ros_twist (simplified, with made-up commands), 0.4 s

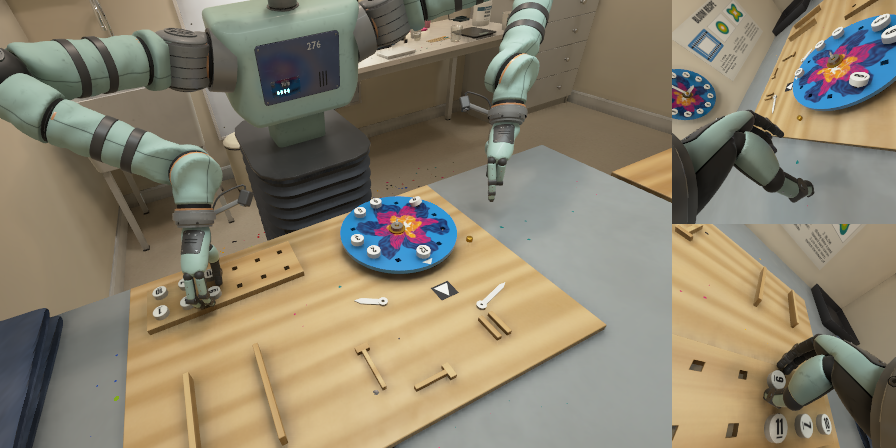R 441 -314 36, 0 0 -100, 87 -50 0, 31, tips 13 17 104, 17 61 105, 4 62 105. L 480 236 79, 0 0 -100, -77 64 0, 48, tips 13 2 103, 12 -80 105, 5 -37 62. Base. Camera 915 -239 480, -74 25 -62, 40 91 -10

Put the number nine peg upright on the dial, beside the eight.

right_twist: {linear: {x: -0.001, y: 0.001, z: -0.001}, angular: {x: 0.00, y: 0.00, z: 0.00}}
right_gripper: {position: 0.021}
right_thumb: {thumb_x: 0.000, thumb_y: 0.013, thumb_z: 0.000}
right_index: {index_x: 0.000, index_y: -0.013, index_z: 0.000}
right_middle: {middle_x: 0.000, middle_y: -0.014, middle_z: 0.000}
left_twist: {linear: {x: 0.000, y: 0.000, z: 0.000}, angular: {x: 0.00, y: 0.00, z: 0.00}}
left_gripper: {position: 0.048}
left_thumb: {thumb_x: 0.000, thumb_y: 0.000, thumb_z: 0.000}
left_index: {index_x: 0.000, index_y: 0.000, index_z: 0.000}
left_middle: {middle_x: 0.000, middle_y: 0.000, middle_z: 0.000}
cmd_vel: {linear: {x: 0.000, y: 0.000}, angular: {z: 0.000}}
